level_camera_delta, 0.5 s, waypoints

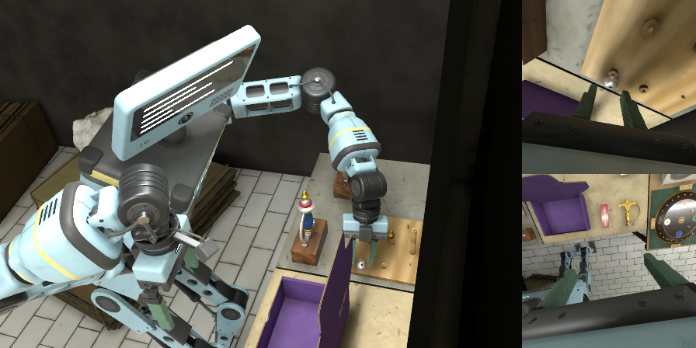R -226 698 541, 0 100 0, -23 0 -97, 110. L 114 1139 932, -13 94 -33, 99 10 -11, 39. Base. Camera 1187, -9 65 75, 99 13 0

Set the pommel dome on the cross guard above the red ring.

R500500500 L500516501497496501500 B500500500
